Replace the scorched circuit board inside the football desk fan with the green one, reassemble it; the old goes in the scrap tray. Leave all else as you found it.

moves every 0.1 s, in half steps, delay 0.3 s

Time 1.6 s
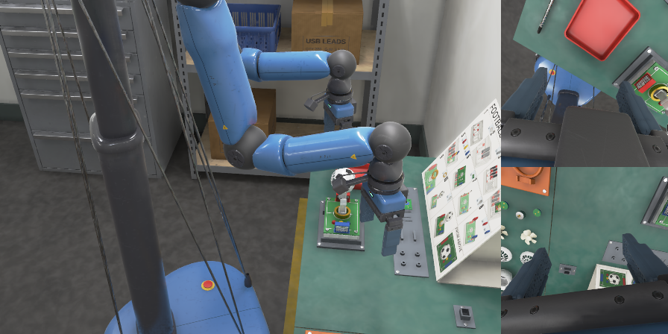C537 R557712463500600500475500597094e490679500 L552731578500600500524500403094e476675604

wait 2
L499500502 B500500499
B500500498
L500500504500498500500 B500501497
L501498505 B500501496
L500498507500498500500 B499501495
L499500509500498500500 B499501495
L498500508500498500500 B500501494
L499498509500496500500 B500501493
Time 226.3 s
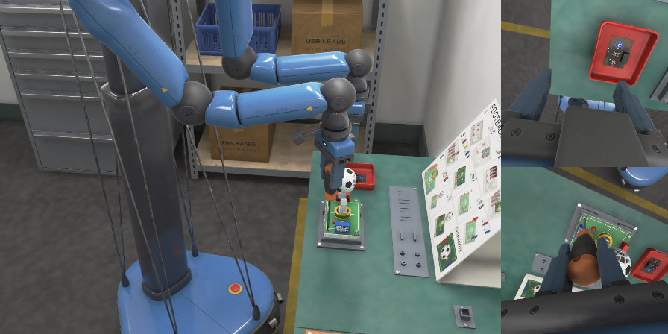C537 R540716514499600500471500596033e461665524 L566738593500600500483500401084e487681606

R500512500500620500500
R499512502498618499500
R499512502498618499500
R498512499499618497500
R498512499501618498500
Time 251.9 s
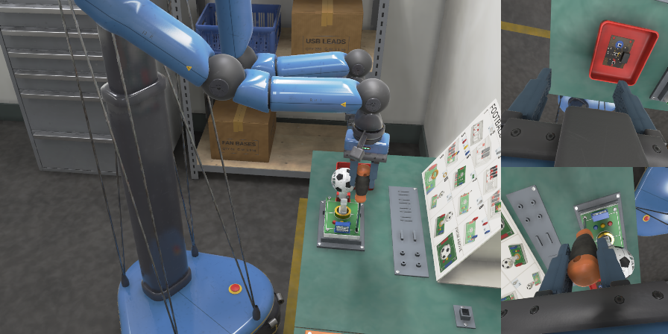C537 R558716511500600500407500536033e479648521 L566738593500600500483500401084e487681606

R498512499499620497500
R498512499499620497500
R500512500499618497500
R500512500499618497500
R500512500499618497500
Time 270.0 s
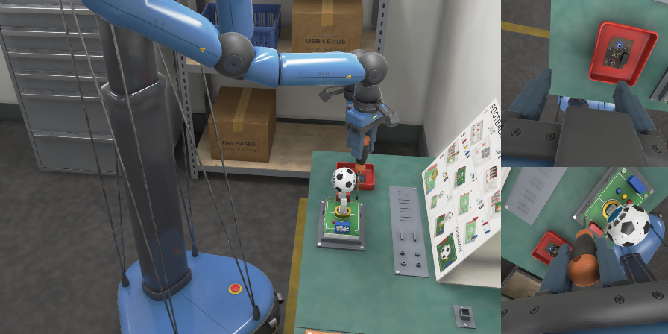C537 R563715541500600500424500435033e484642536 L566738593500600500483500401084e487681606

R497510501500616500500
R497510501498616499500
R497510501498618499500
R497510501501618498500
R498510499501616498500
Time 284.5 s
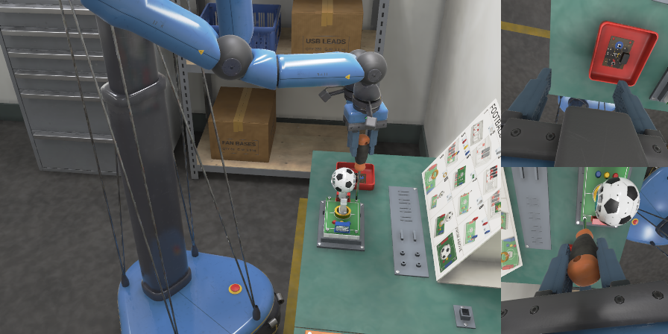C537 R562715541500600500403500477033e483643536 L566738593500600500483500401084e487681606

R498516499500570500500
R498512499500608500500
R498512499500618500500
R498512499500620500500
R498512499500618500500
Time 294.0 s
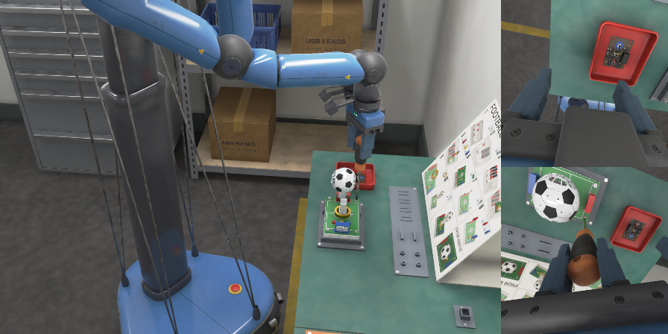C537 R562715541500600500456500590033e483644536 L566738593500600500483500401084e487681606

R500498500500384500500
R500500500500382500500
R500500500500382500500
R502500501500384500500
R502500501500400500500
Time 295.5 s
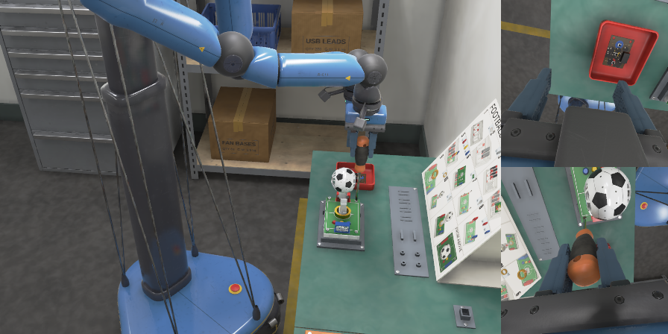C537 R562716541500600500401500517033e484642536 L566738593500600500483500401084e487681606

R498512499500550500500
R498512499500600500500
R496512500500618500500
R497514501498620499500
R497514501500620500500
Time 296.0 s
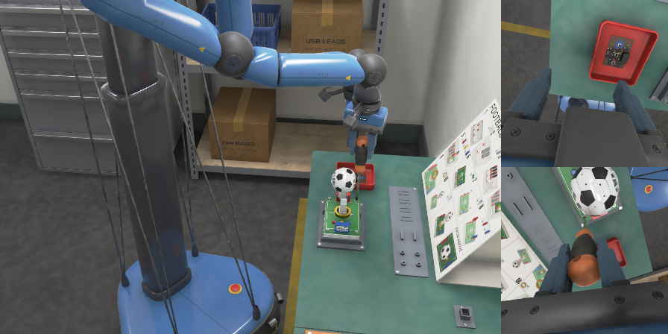C537 R562716541500600500409500540033e484642536 L566738593500600500483500401084e487681606

R498514499500614500500
R498514499500588500500
R503500499500500500500
hold
hold
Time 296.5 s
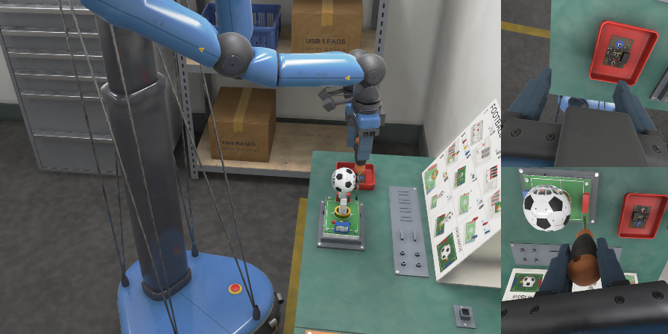C537 R562716541500600500503500600033e484642536 L566738593500600500483500401084e487681606

hold
hold
R500502500499504497500
R500502500499524497500
R500504500499542497500
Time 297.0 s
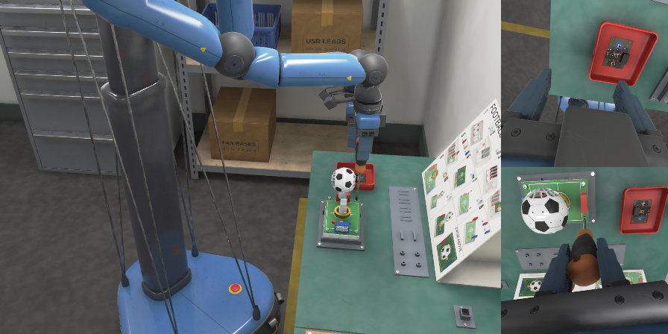C537 R562716541499600500503500600033e484642536 L566738593500600500483500401084e487681606

R500504500501530498500
hold
hold
R500504500500494500500
R500502500500484500500
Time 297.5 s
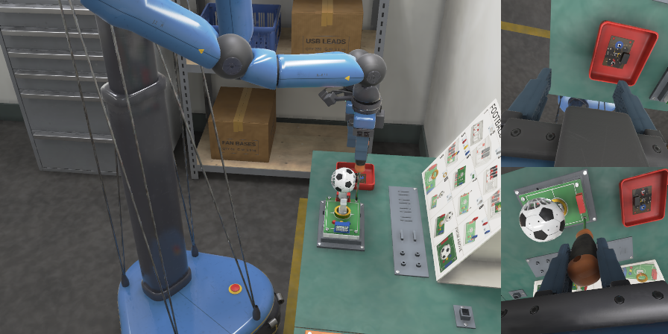C537 R562716541500600500522500598033e483643536 L566738593500600500483500401084e487681606

R500490500
R500478500498488499500
R497470501500456500500
R492468502500418500500
R479468504500402500500
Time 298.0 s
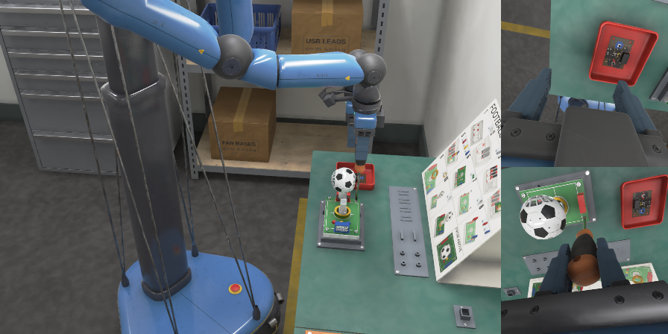C537 R562716541500600500516500599033e483644536 L566738593500600500483500401084e487681606

R463472508500400500500
R453480509500400500500
R448488508499398502500
R453492509499398502500
R461496507500400500500
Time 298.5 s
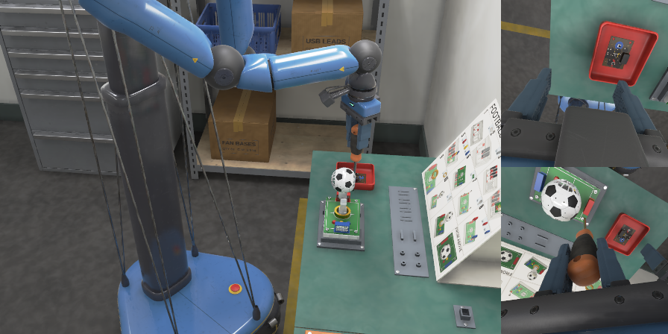C537 R559708542501600500455500589033e477651536 L566738593500600500483500401084e487681606

R472502504500400500500
R482506503499398502500
R492508502500398500500
R499506502500400500500
R502504501500400500500
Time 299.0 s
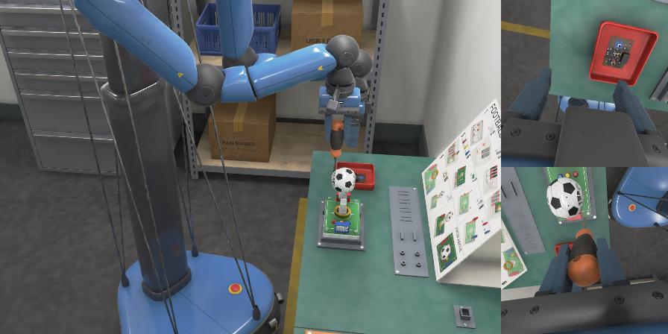C537 R546705544501600500400501504033e467660536 L566738593500600500483500401084e487681606

R502502501500406500500
R500500500500442500500
R500498500498480499500
hold
hold
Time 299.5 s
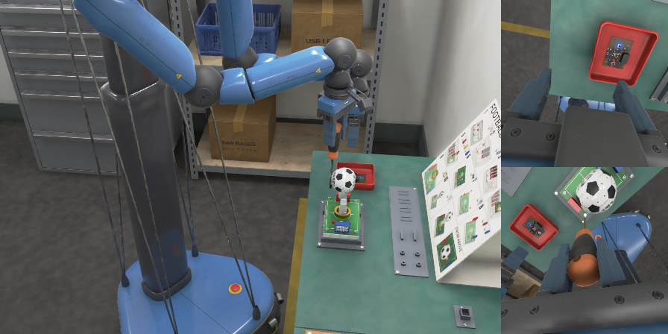C537 R545707544500600500433500426033e466661536 L566738593500600500483500401084e487681606

R498518499502500501500
R497536498
R497534498
R498524499500510500500
R500520500500550500500
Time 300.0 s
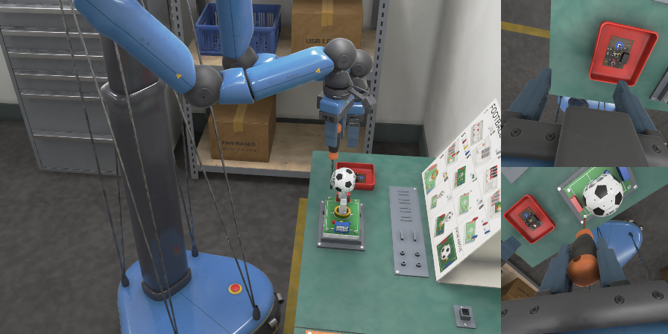C537 R545708544500600500447500415033e466661536 L566738593500600500483500401084e487681606

R497520501500594500500
R497514501500614500500
R497514501500616500500
R497514501500616500500
R497514501502618501500
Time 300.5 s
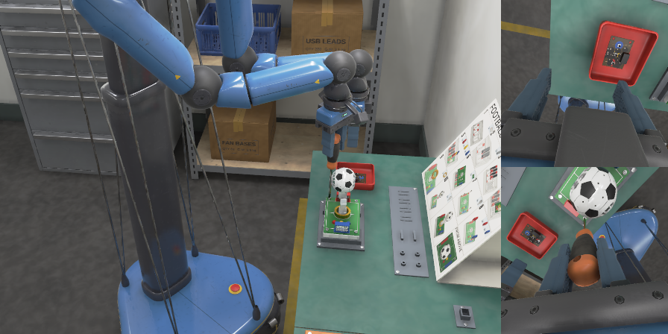C537 R545715544500600500419500441033e466662536 L566738593500600500483500401084e487681606

R499514502502618501500
R499514502500616500500
R498514503500616500500
R499514502501618498500
R499514502501618498500
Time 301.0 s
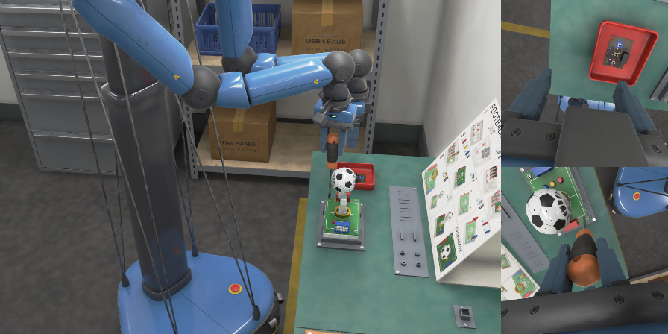C537 R544715544500600500412500547033e465662536 L566738593500600500483500401084e487681606

R501514503503616499500
R502514501503616499500
R502514501501618498500
R502514501501618498500
R502514501501618498500
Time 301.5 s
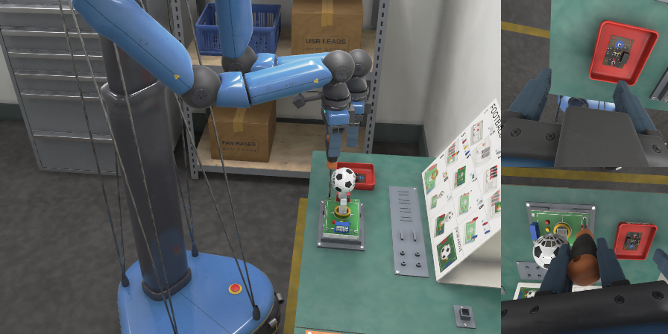C537 R544715545500600499504501600033e466662536 L566738593500600500483500401084e487681606

R502514501501616498500
R503514499501616498500
R503514499501618498500
R503514499501618498500
R501514498499616497500
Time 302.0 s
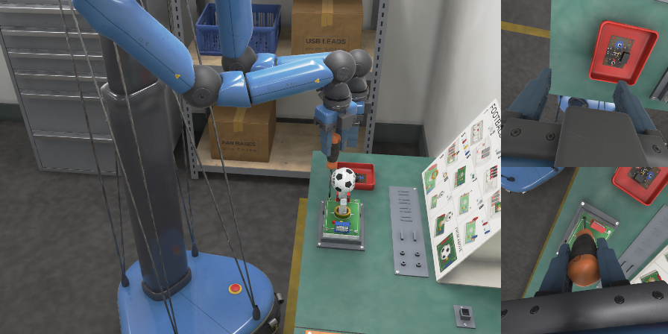C537 R545715545499600500587501550033e466661536 L566738593500600500483500401084e487681606

R501514498499610497500
R501514498499568497500
hold
R501514498501504498500
hold
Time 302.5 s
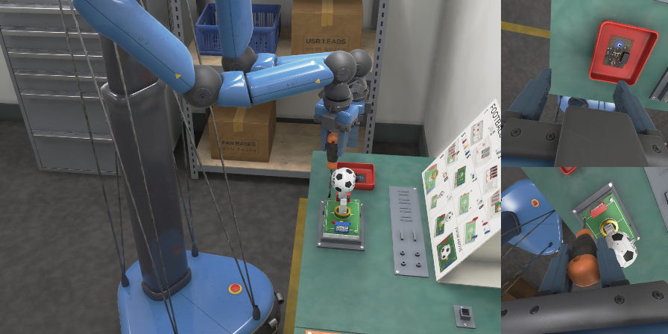C537 R545715545499600500577501437033e466661536 L566738593500600500483500401084e487681606

hold
R500502500499490497500
R500492500499476497500
R502490501500446500500
R500494500500416500500
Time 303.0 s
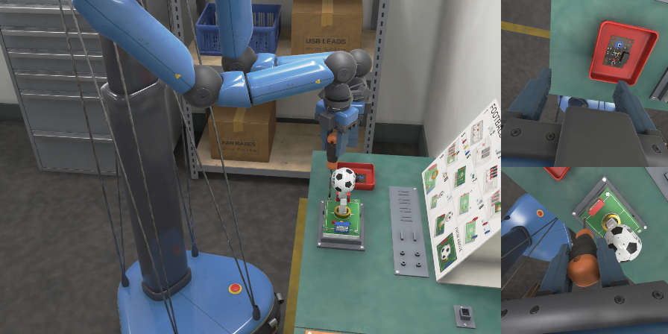C537 R545715545499600501570501429033e466661536 L566738593500600500483500401084e487681606

R499498502500398500500
R497498501500390500500
R499498502500384500500
R499500502500382500500
R499500502500384500500
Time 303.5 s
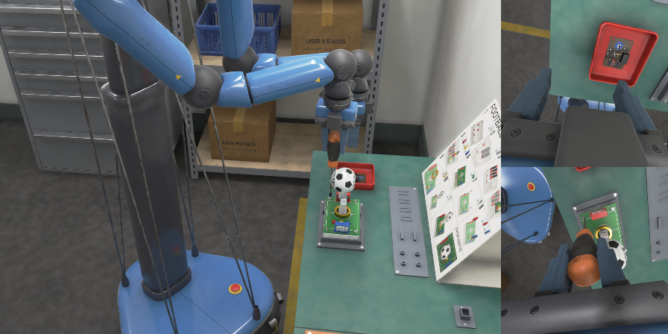C537 R545714545500600500596500471033e466662536 L567738593500600500483500401084e487681606

R497498501500384500500
R497498501500384500500
R497500501500382500500
R498500499500382500500
R498500499500384500500
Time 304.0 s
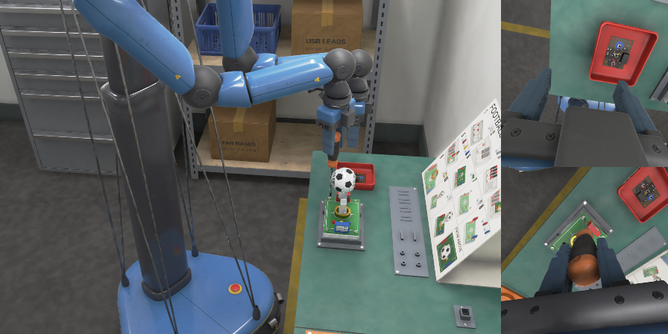C537 R545714545500600500560500580033e465662536 L566738593500600500483500401084e487681606

R499500497500384500500
R499500497500384500500
R498498499500382500500
R498498499500382500500
R501498498500384500500
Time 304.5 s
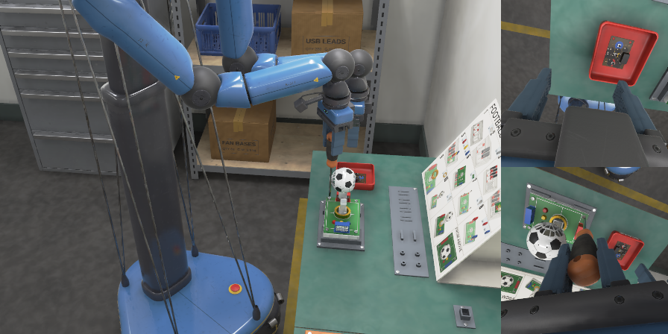C537 R544714545500600500454500589033e465662536 L566738593500600500483500401084e487681606

R501498498500384500500
R501500498500384500500
R501500498500382500500
R500500500500382500500
R500500500501400498500
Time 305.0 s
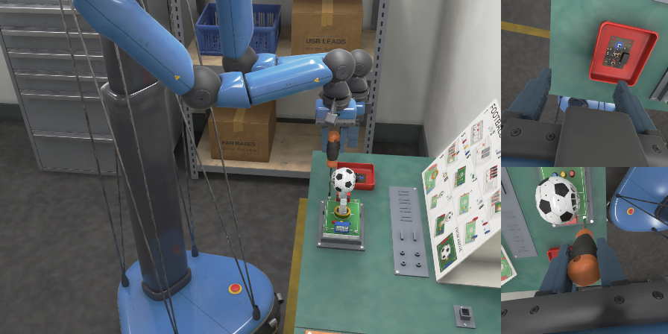C537 R544714544500600500400500498033e465662536 L566738593500600500483500401084e487681606

R500508500501482498500
R500516500500570500500
R497512501500610500500
R497510501500618500500
R497510501500618500500
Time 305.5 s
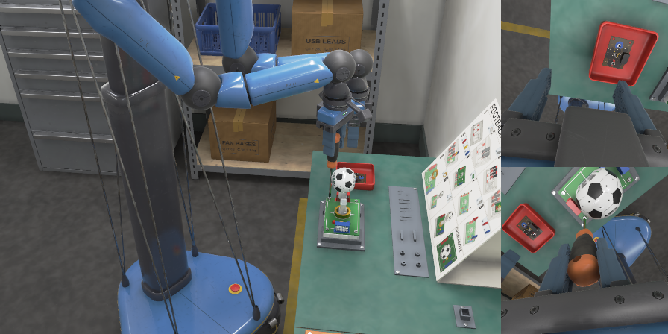C537 R545715544500600500432501427033e465662536 L566738593500600500483500401084e487681606

R499510502502618501500
R499510502502618501500
R499510502500618500500
R498510503500618500500
R499510502500618500500
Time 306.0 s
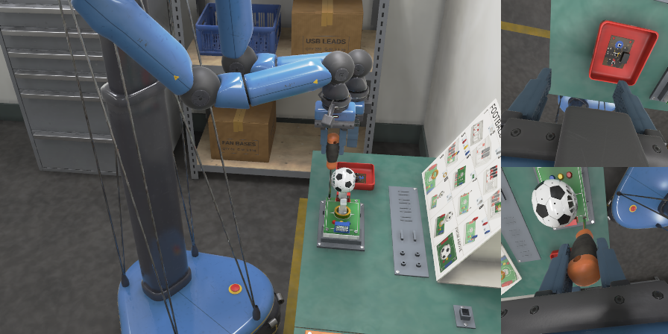C537 R544715544501600500401501515033e465662536 L566738593500600500483500401084e487681606

R501510503503618499500
R501510503503618499500
R501510503501618498500
R502510501501618498500
R502510501501618498500
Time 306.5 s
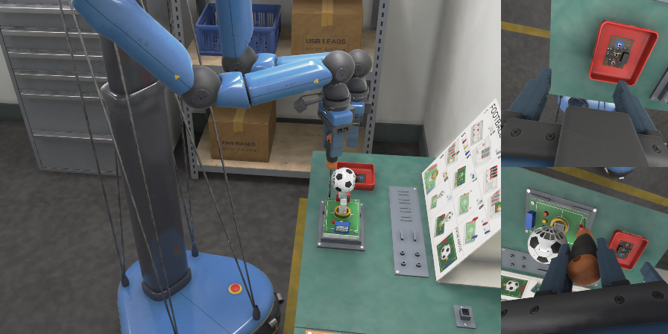C537 R544715545500600500482500598033e465662536 L566738593500600500483500401084e487681606

R503510502501618498500
R503510499501618498500
R503510499501618498500
R503510499501618498500
R503510499499618497500
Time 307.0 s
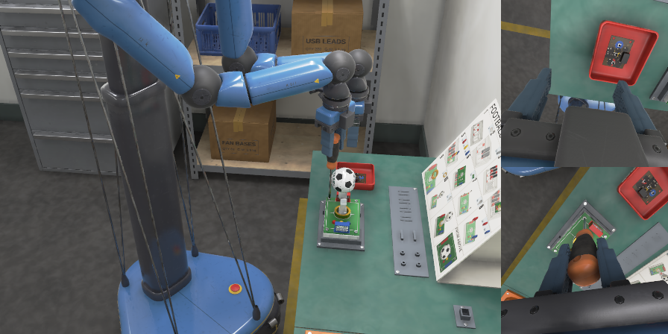C537 R544715545499600500581501559033e466661536 L566738593500600500483500401084e487681606

R501512498499618497500
R501512498499610497500
R501512498501568498500
R501510498500524500500
hold
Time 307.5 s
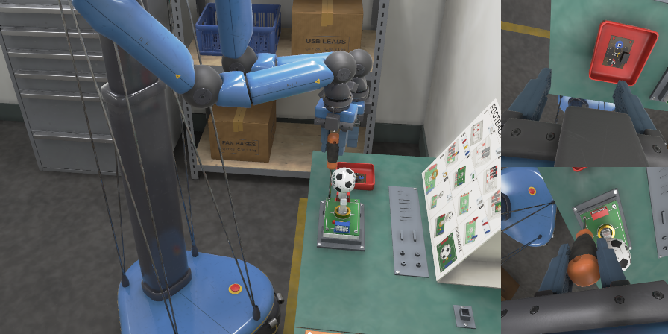C537 R545715545499600500593501464033e466661536 L566738593500600500483500401084e487681606

hold
R500500500499492497500
R500492500499478497500
R500490500501446498500
R499494502500416500500
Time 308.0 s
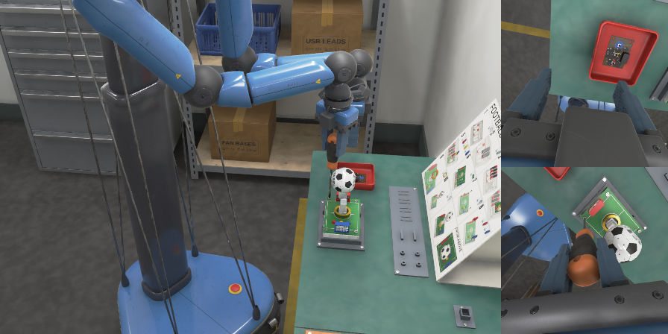C537 R545715545499600500570501429033e466661536 L566738593500600500483500401084e487681606

R499498502500398500500
R499500502500388500500
R499500502500384500500
R497498501500384500500
R498498499500384500500
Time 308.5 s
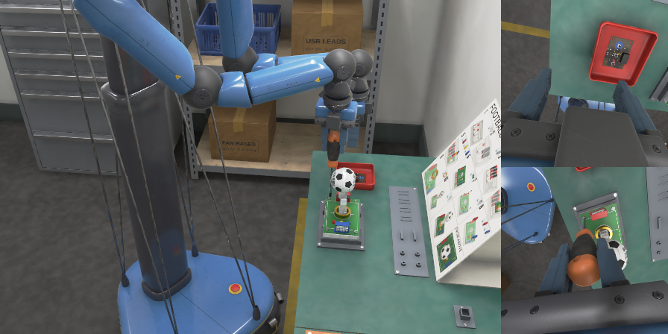C537 R545714545500600500596500471033e466662536 L566738593500600500483500401084e487681606

R498500499500384500500
R497500501500382500500
R497500501500382500500
R498498499500384500500
R498498499500384500500
